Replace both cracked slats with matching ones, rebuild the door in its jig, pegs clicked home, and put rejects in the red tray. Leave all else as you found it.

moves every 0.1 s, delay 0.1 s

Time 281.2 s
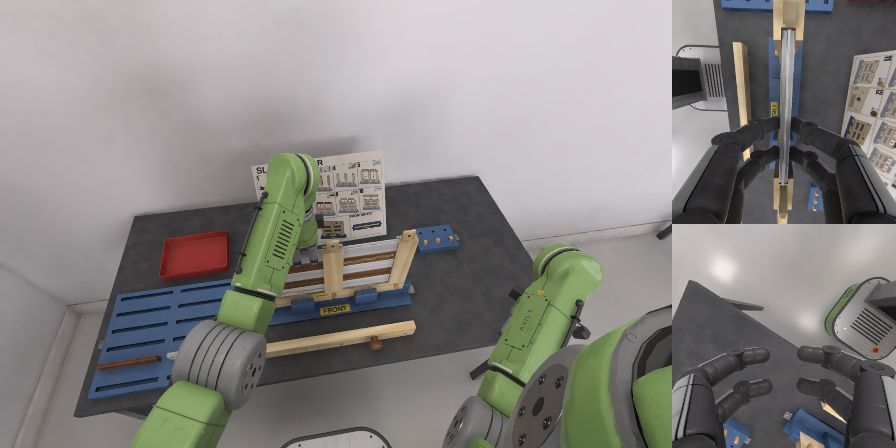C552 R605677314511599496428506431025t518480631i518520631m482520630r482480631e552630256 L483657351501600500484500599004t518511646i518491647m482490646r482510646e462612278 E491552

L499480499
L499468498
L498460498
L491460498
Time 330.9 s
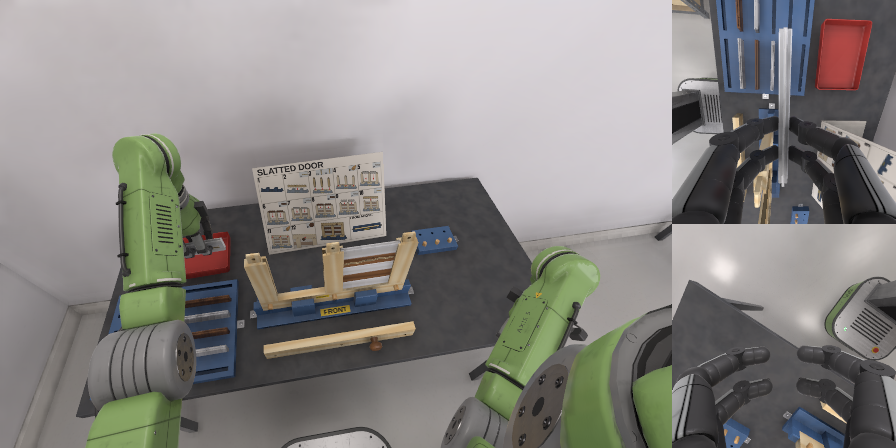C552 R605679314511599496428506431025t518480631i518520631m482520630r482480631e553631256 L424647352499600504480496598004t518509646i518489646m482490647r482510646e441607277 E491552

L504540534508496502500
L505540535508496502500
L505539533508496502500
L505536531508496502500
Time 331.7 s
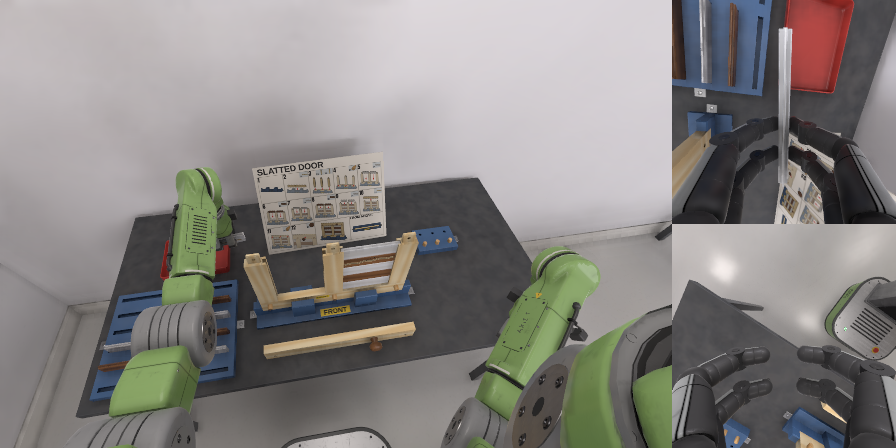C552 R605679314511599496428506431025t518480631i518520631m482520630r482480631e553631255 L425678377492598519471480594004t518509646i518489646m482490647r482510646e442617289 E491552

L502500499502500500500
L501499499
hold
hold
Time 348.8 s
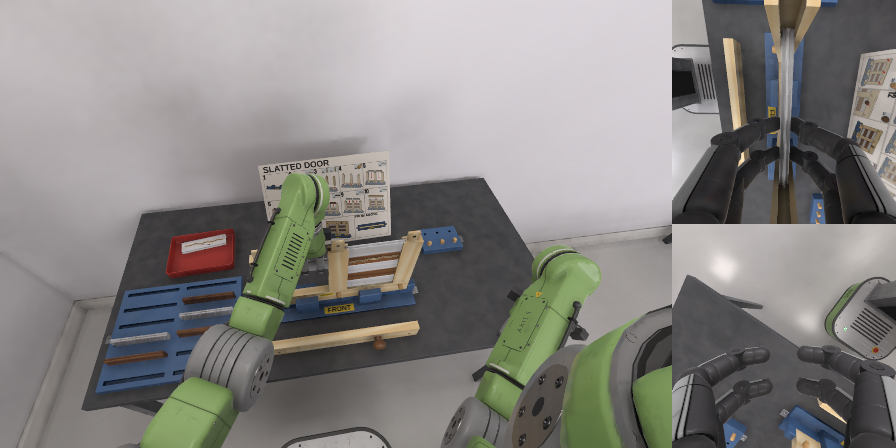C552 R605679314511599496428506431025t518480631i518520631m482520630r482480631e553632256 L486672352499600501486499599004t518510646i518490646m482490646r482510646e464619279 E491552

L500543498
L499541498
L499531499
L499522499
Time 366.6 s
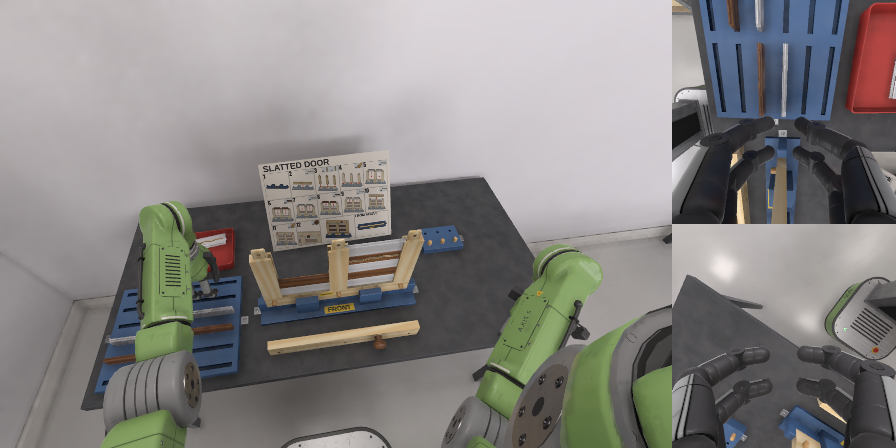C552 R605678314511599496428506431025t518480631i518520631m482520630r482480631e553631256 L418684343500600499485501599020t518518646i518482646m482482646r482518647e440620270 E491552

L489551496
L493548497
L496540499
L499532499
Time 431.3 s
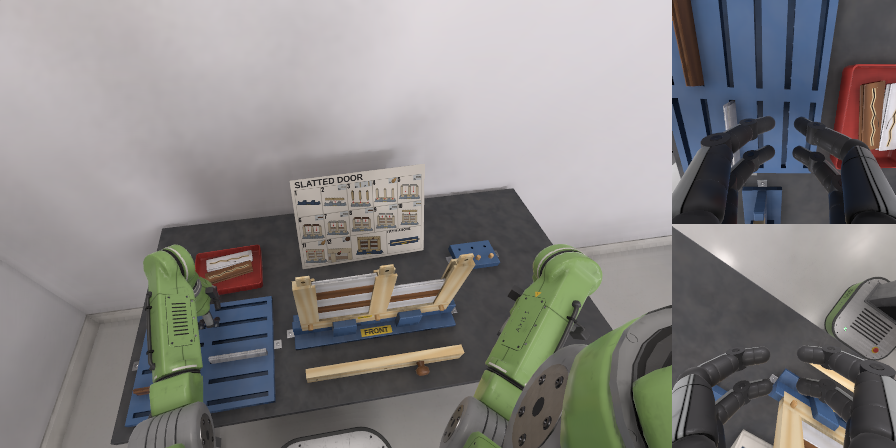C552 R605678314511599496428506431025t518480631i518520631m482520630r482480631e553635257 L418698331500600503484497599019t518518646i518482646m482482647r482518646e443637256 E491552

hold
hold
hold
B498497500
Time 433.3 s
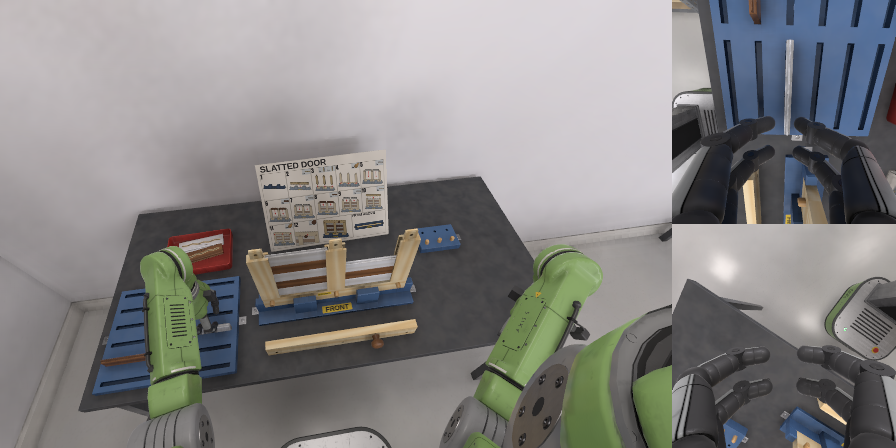C551 R605678314511599496428506431025t518480631i518520631m482520630r482480631e553635257 L417697329500600500485500599019t518518646i518482646m482482647r482518646e442637256 E491552

hold
hold
L491501495
L481501490
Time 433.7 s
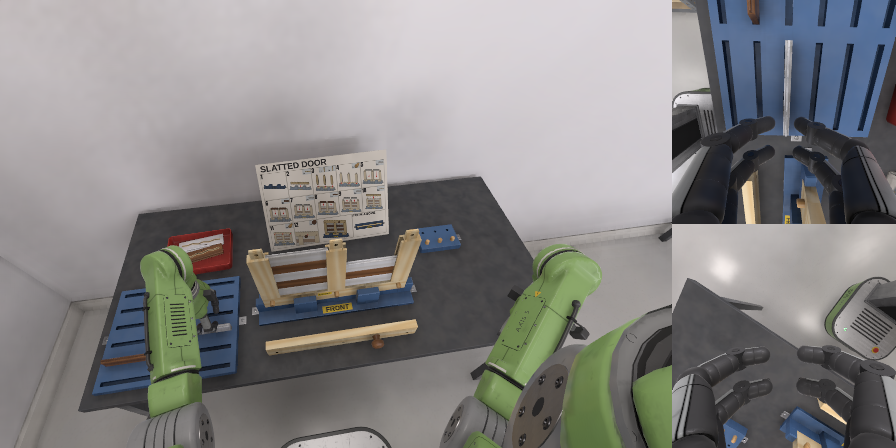C552 R606678314511599496428506431025t518480631i518520631m482520630r482480631e554635256 L418698328500600500485500599019t518518646i518482646m482482647r482518646e443637255 E491552

L469503486
L459505483
L451507480
L447507478
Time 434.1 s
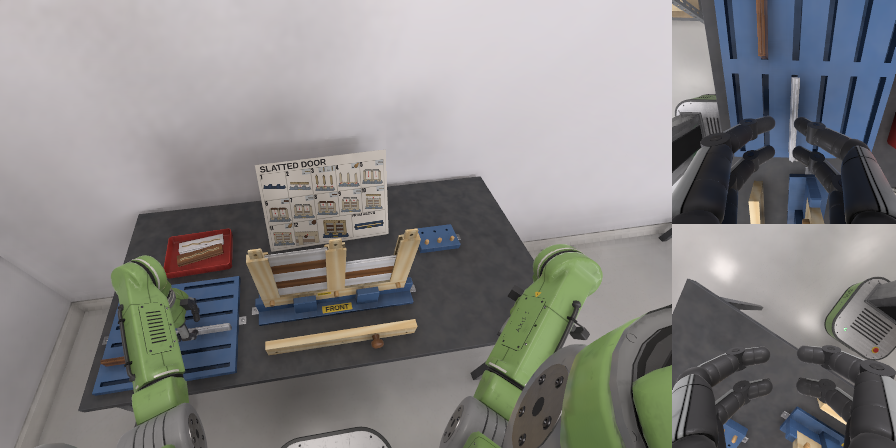C552 R605678314511599496428506431025t518480631i518520631m482520630r482480631e553635257 L403700323501600500485500599019t518518646i518482646m482482647r482518646e440637255 E491552

L447507478
L448508479
L454513481
L462519484
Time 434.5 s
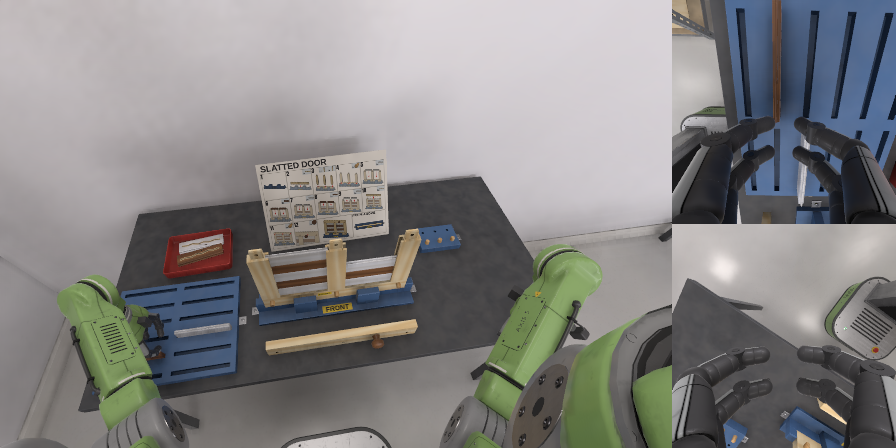C552 R605678314511599496428506431025t518480631i518520631m482520630r482480631e554635257 L381703314501600500485500599019t518518646i518482646m482482647r482518646e433636256 E491552

L477526489
L491528496
L500526499
L502520500
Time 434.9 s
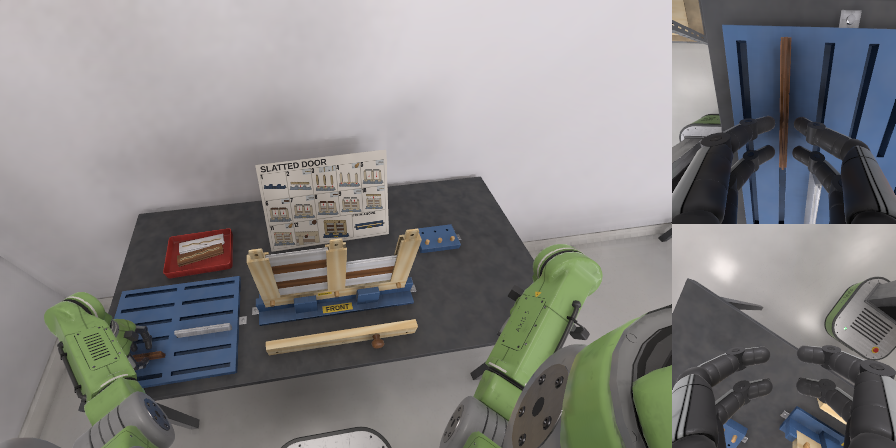C552 R606678314511599496428506431025t518480631i518520631m482520630r482480631e554635257 L372715310501600500485500599019t518518646i518482646m482482647r482518646e427636258 E491552

L501511500
hold
hold
L501499499
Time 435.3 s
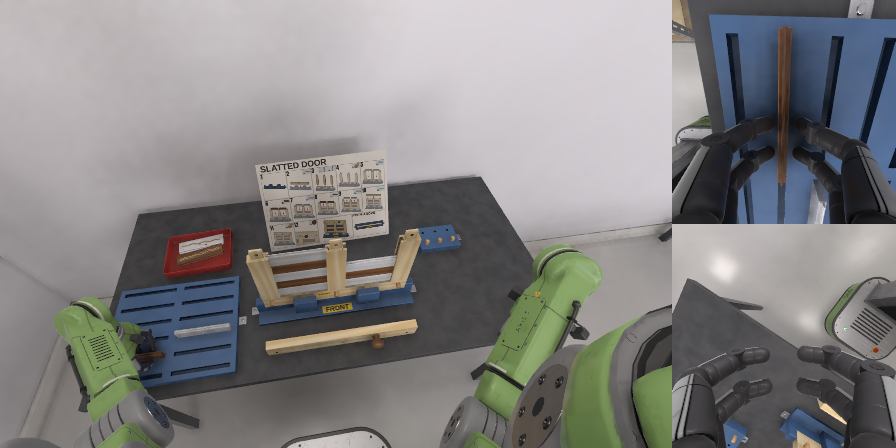C552 R605678314511599496428506431025t518480631i518520631m482520630r482480631e554635256 L373719310501600500485500599019t518518646i518482646m482482647r482518646e426636259 E491552

hold
L500499498
L499499498t500498500i500502500m500503500r500498500
Lt500496500i500505500m500505500r500495500
Lm500505500
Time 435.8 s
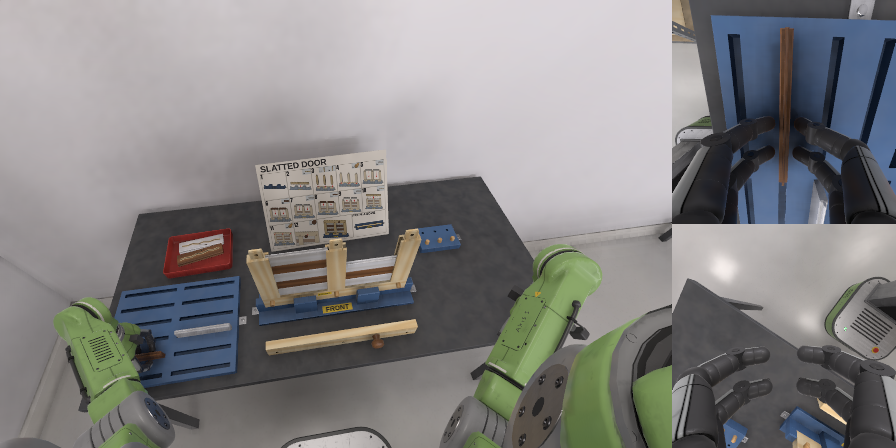C552 R605678314511599496428506431025t518480631i518520631m482520630r482480631e554635257 L372719310500600500485500599019t518518646i518483646m482483647r482518646e426636258 E491552

L500500499t500496500i500505500m500506500r500495500
Lt500496500i500505500m500506500r500495500
Lt500496500i500505500m500506500r500495500
Lt500501500i500501500m500502499r500499500
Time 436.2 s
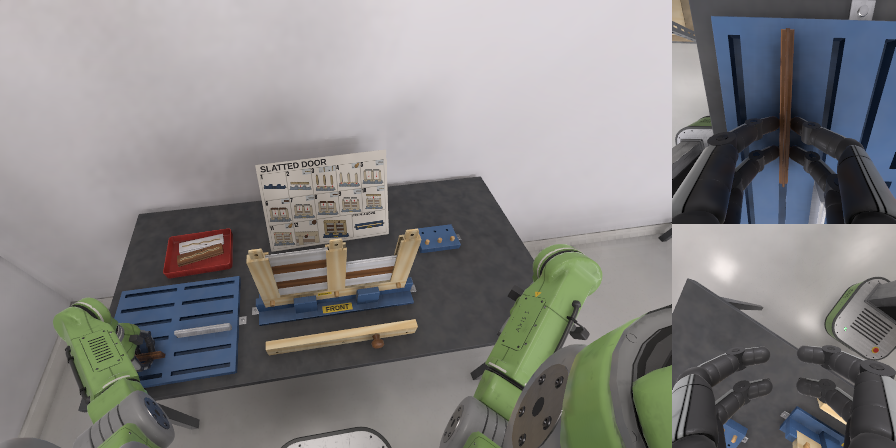C552 R605678314511599496428506431025t518480631i518520631m482520630r482480631e554635257 L372719310500600500485500599008t518513646i518488647m482488647r482513647e426636258 E491552

Lt500495498i500509496m500510495r500491496
Lt500489494i500517491m500518490r500483491
Lt500484493i500522489m500523488r500477488
Lt500485493
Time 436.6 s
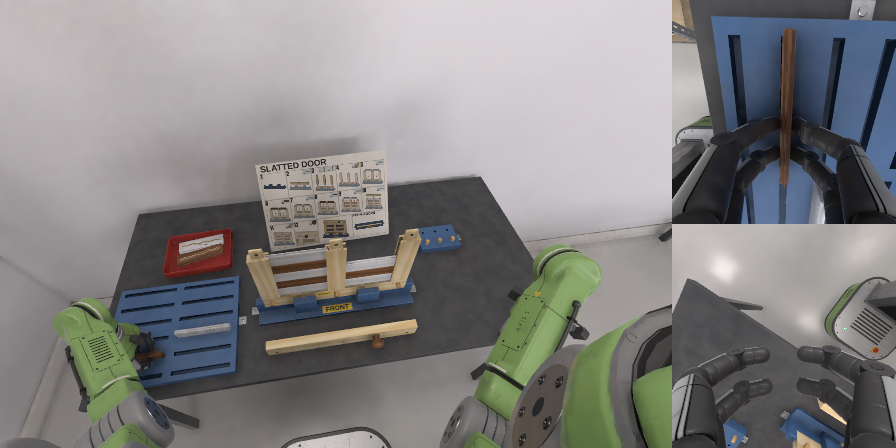C552 R605678314511599496428506431025t518480631i518520631m482520630r482480631e554635257 L372719310500600500485500599005t518512646i518490646m482490646r482511646e426636258 E491552

Li500520490
L500497499
L500489499
L501480499
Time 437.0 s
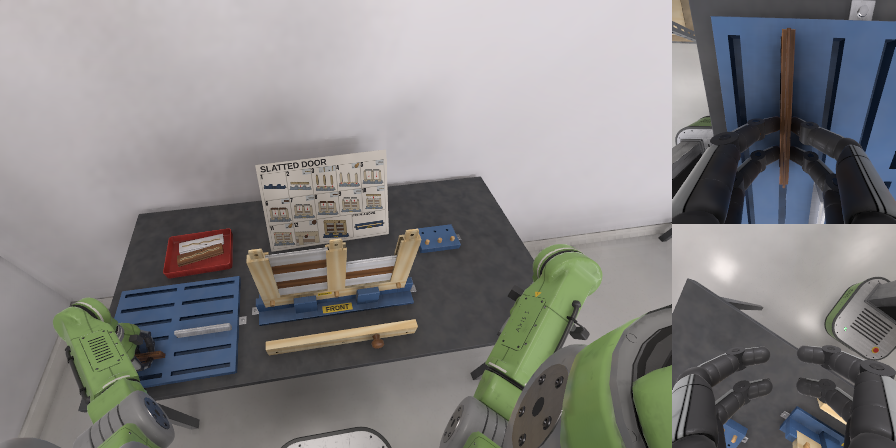C552 R605678314511599496428506431025t518480631i518520631m482520630r482480631e554635257 L372719310500600500485500599004t518511646i518491646m482491646r482511646e426636258 E491552

L502468500
L503459501
L511455505
L522455510
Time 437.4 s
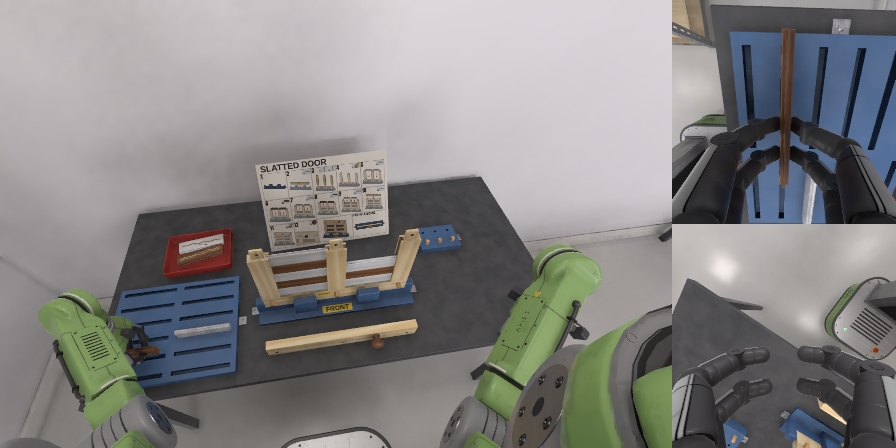C552 R606678314512599496428506431025t518480631i518520631m482520630r482480631e554635257 L373706310500600501485499599004t518511646i518491646m482491646r482511646e428635257 E491552

L531457516
L535459518
L537460519500500499500
L537460519
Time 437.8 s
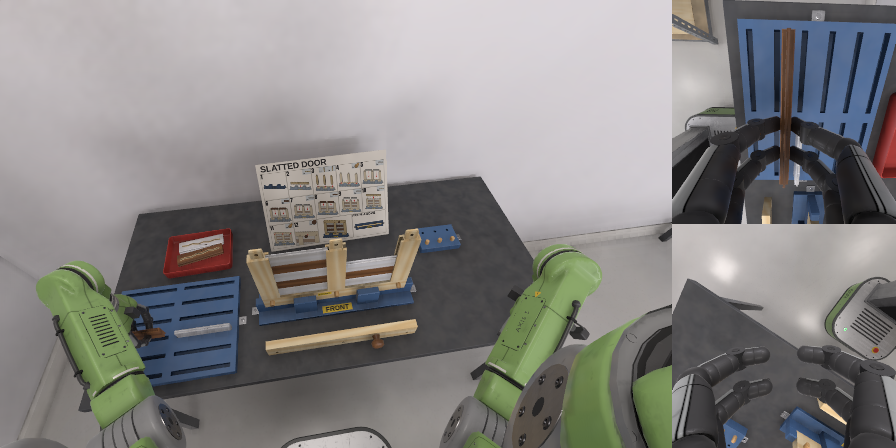C552 R605678314512599496428506431025t518480631i518520631m482520630r482480631e553635257 L384688316499600501485499599004t518511646i518491646m482491646r482511646e433633256 E491552

L537460519
L537459519500500499500
L537459518
L537459519
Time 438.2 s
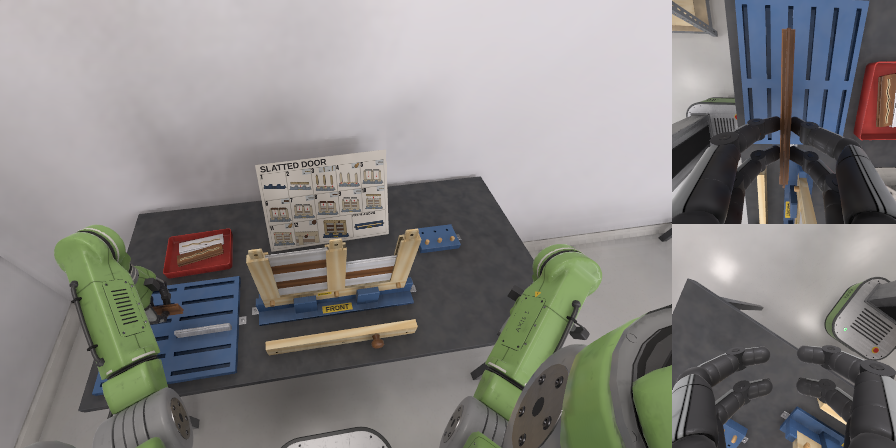C552 R605678314511599496428506431025t518480631i518520631m482520630r482480631e553635257 L399671324499600501485499599004t518511646i518491646m482491646r482511646e437628259 E491552

L538460519501500499500
L537460519
L537460518
L538461518
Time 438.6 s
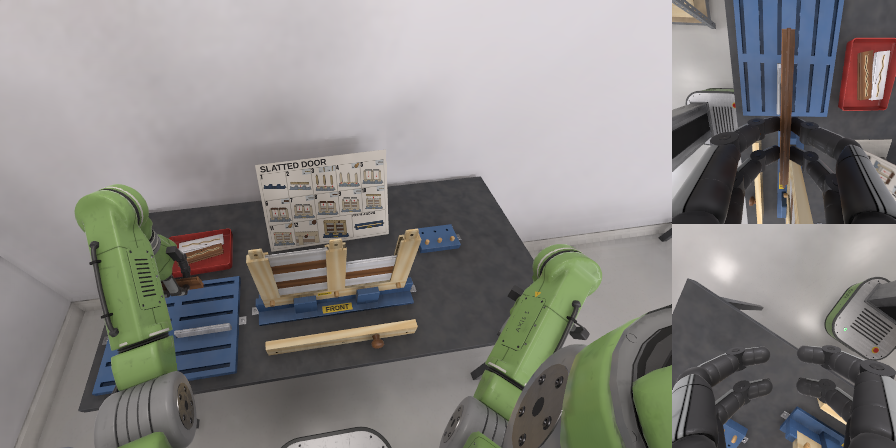C552 R605678314511599496428506431025t518480631i518520631m482520630r482480631e553635256 L415654333499600503485497599004t518511646i518491646m482491646r482511646e440620263 E491552

L541465517500500500500
L545469516
Re500501500 L548477515e515471509
L552484514
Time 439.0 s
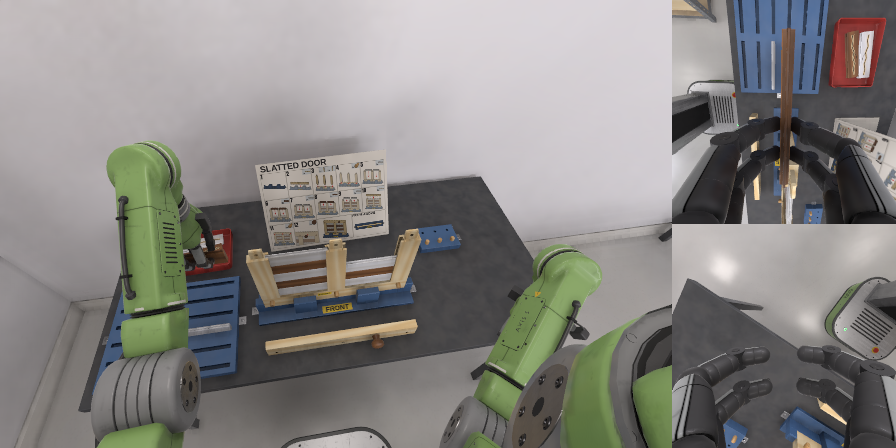C552 R605678314511599496428506431025t518480631i518520631m482520630r482480631e553635256 L432640340499600502485498599004t518511646i518491646m482491646r482511646e445607269 E491552

L554492512
L555497510
L555499509500500499500
Re500501500 L555500509e521494513
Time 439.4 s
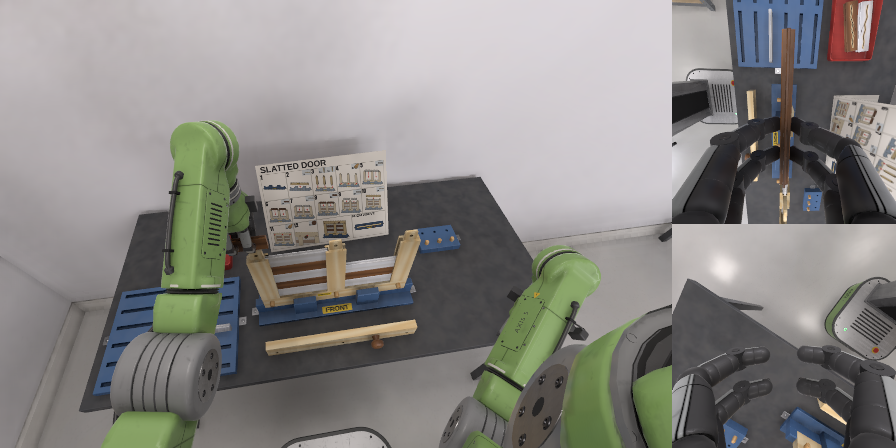C552 R605679314511599496428506431025t518480631i518520631m482520630r482480631e553636256 L455636346499600502485498599004t518511646i518491646m482491646r482511646e452602273 E491552

Re500502500 L556500509500500500500e522490513
Re500502501 L556500509500500500500e523488514
Re501502501 L555500509e524487515
L555500510500500499500e525488516
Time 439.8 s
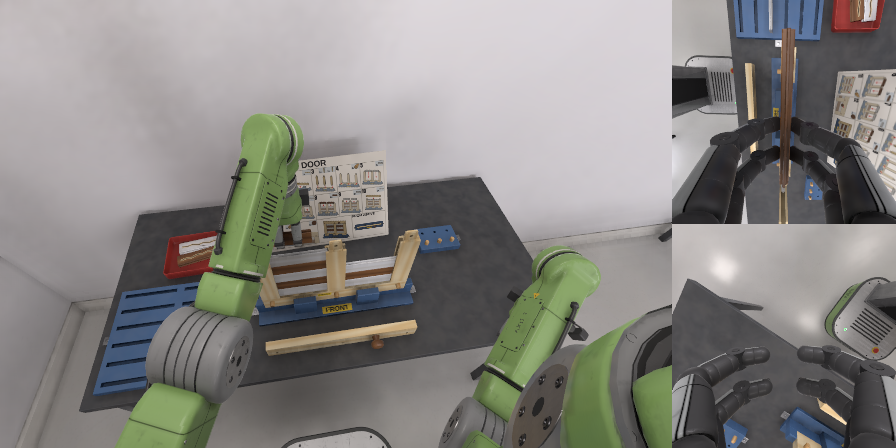C552 R605679314511599496428506431025t518480631i518520631m482520630r482480631e553636256 L479637350498600501485499599004t518511646i518491646m482491646r482511646e462599279 E491552

L555500510e527492518
L555500509e528494519
L554500509
L553499509501500499500
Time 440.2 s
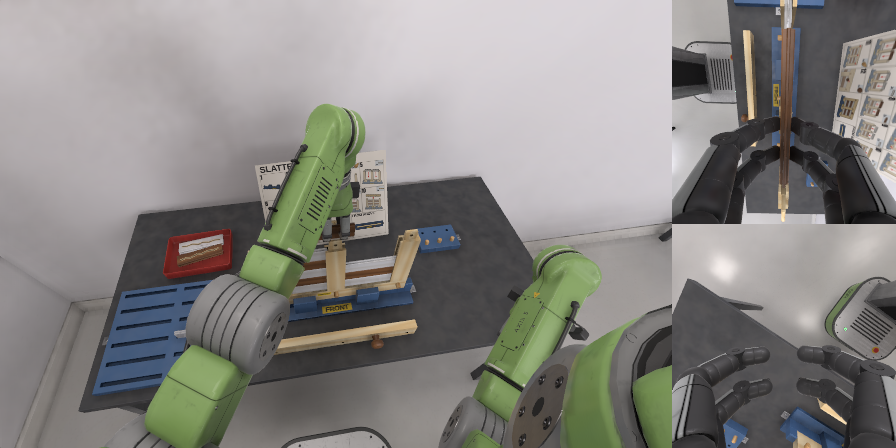C552 R605678314511599496428506431025t518480631i518520631m482520630r482480631e553636256 L502637355498600500485500599004t518511646i518491646m482491646r482511646e473593286 E491552

Re500493499 L551499509e517497511
L545501508500500499500e528490517
L534503506e521490513
L521504503
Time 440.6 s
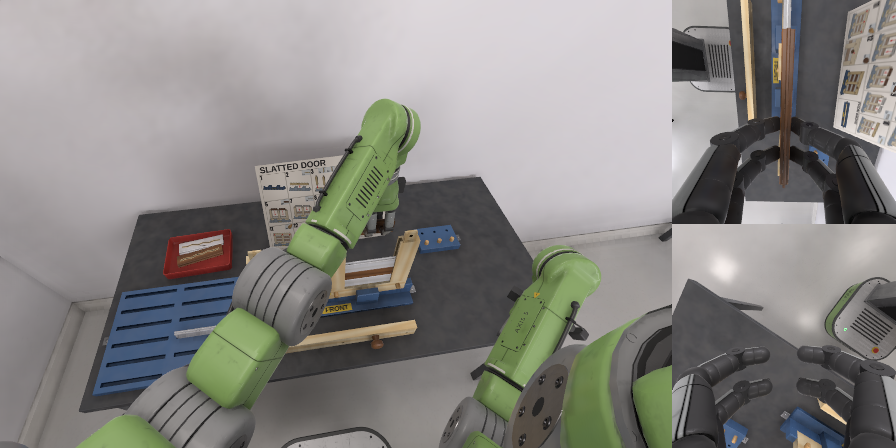C552 R605679314511599496428506431025t518480631i518520631m482520630r482480631e553635256 L524637359498600499485501599004t518511646i518491646m482491646r482511646e486589294 E491552

L509502501m500521490
hold
hold
hold
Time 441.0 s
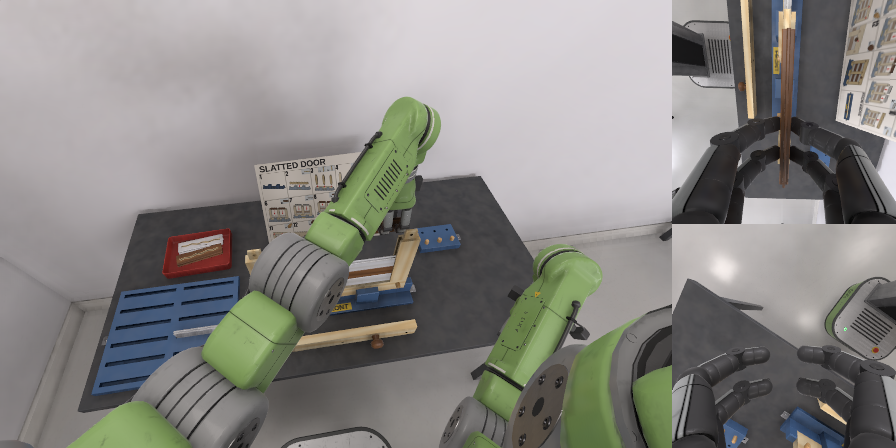C552 R605678314511599496428506431025t518480631i518520631m482520630r482480631e553635256 L530638359498600499485501599004t518511646i518491646m482491646r482511646e489587295 E491552

L498501499501499499500
L497504499
L497508499
L498512499
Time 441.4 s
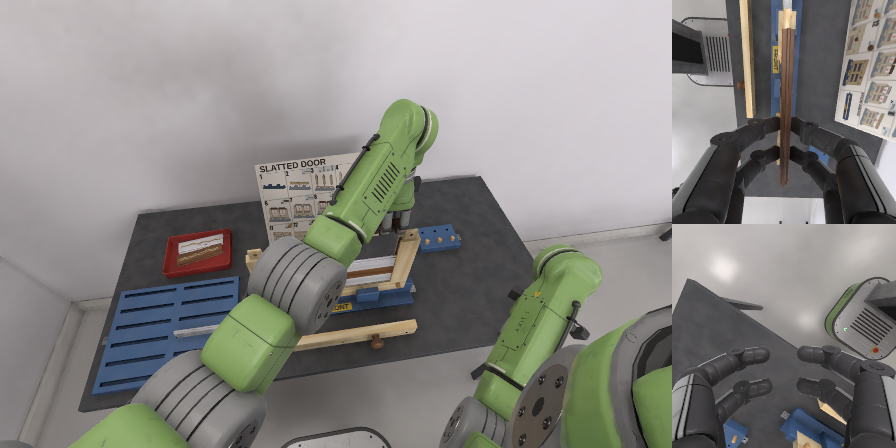C552 R605678314511599496428506431025t518480631i518520631m482520630r482480631e553635256 L530639360499600500484500599004t518511646i518491646m482491646r482511646e489588295 E491552

L499516498
L499517498
L499516498
L499513498
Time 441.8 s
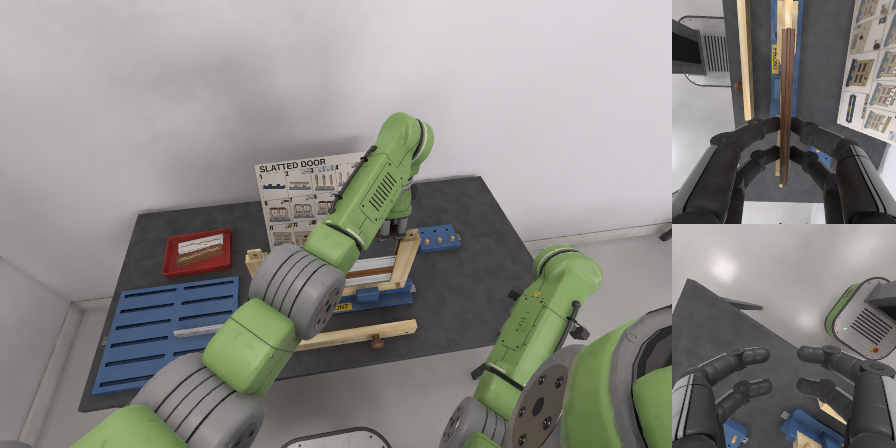C552 R605678314511599496428506431025t518480631i518520631m482520630r482480631e553635256 L529645360499600500484500599004t518511646i518491646m482491646r482511646e489592295 E491552

L499507499
hold
hold
hold
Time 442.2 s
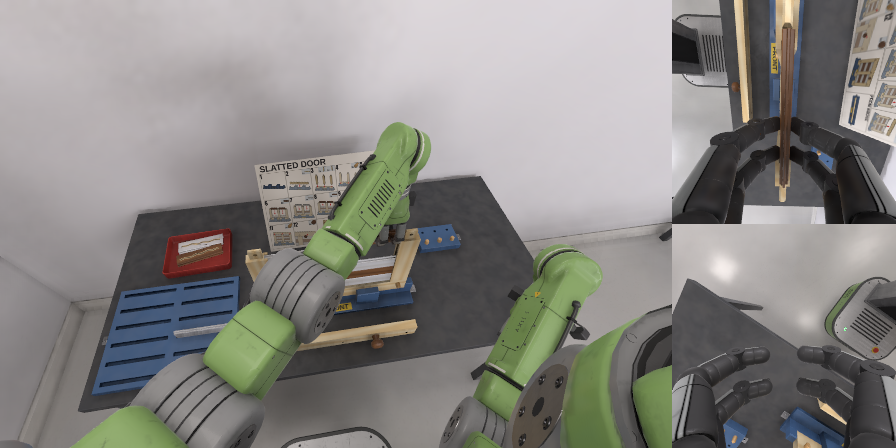C552 R605678314511599496428506431025t518480631i518520631m482520630r482480631e553635256 L529649360499600500484500599004t518511646i518491646m482491646r482511646e488594295 E491552

L499499498
hold
L499499497
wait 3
L499508499
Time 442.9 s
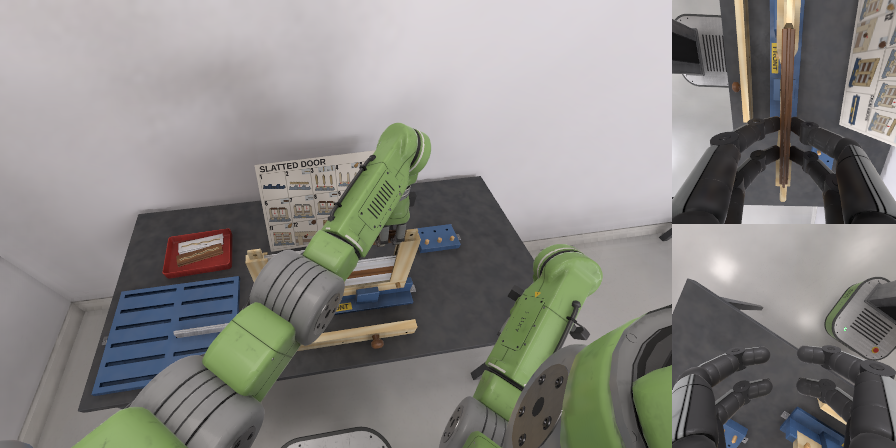C552 R605678314511599496428506431025t518480631i518520631m482520630r482480631e553635256 L530649359499600500484500599004t518511646i518491646m482491646r482511646e488595294 E491552

L499518499
L499529498
L499534498
L499530498
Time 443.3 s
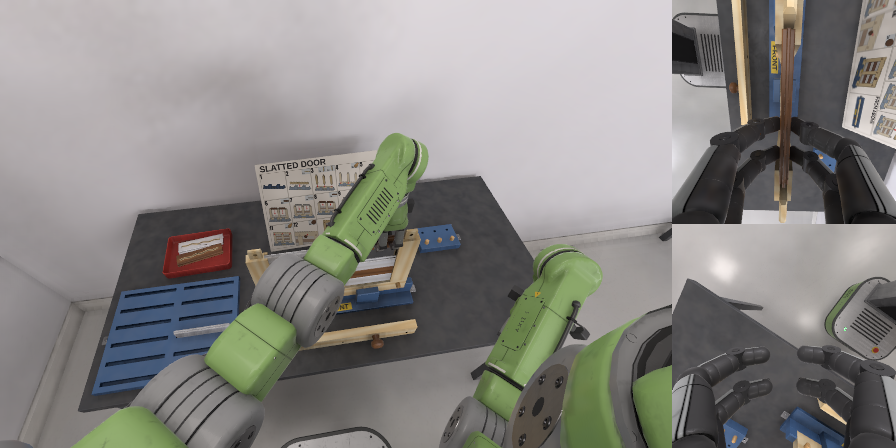C552 R605678314511599496428506431025t518480631i518520631m482520630r482480631e553635256 L530656359499600500484500599004t518511646i518491646m482491646r482511646e488598294 E491552

L499520499
L499513499
L499509498t500489495i500515493m500516493r500483492
L499505498t500496499i500505498m500506498r500494498
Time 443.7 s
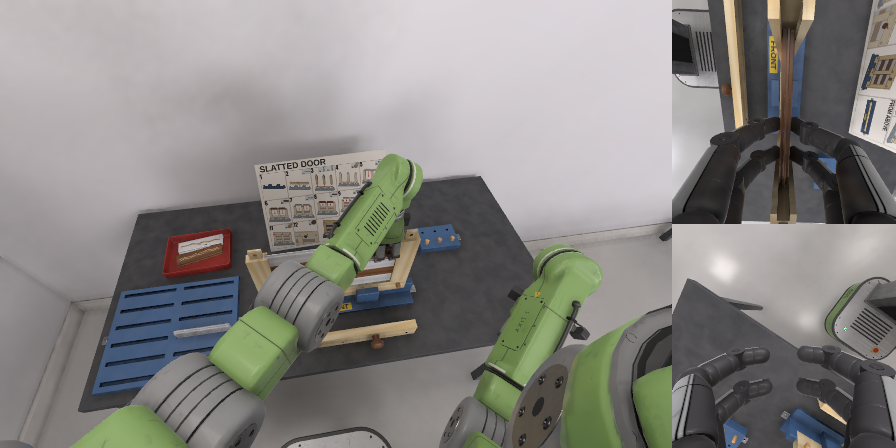C552 R605678314511599496428506431025t518480631i518520631m482520630r482480631e553635256 L530667359499600500484500599004t518511646i518491646m482491646r482511646e488601294 E491552

Lt500501500i500499500m500499500r500501500
Lt500501500i500499500m500499500r500501500
Lt500502500i500499500m500499500r500502500
Lt500502500i500498500m500498500r500502500
Lt500504500i500496500m500496500r500504500
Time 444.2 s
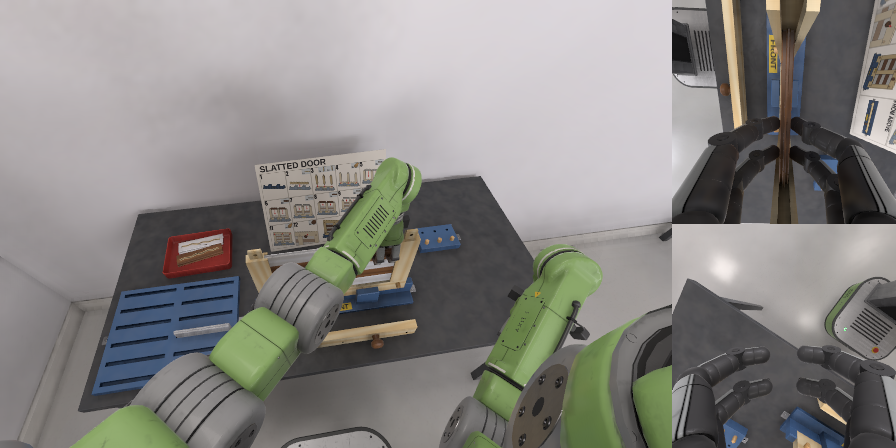C552 R605678314511599496428506431025t518480631i518520631m482520630r482480631e553635256 L530668359499600500484500599009t518513646i518488646m482488647r482513646e488602294 E491552

hold
Lt500502500i500496500m500495500r500503500
Lt500501500i500497500
hold
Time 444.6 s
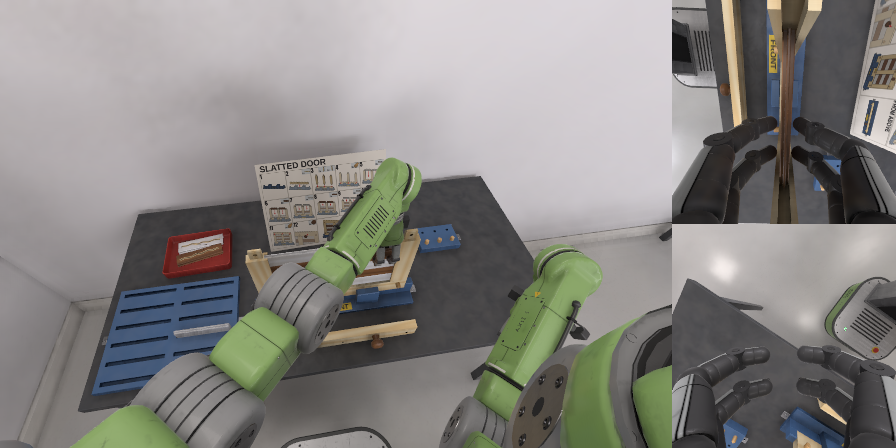C552 R605678314511599496428506431025t518480631i518520631m482520630r482480631e553635256 L530668359499600500484500599016t518517646i518484646m482484647r482517646e488602294 E491552

Lt500501500r500501500
Li500499500
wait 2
L499490499
L499479499
L499466499
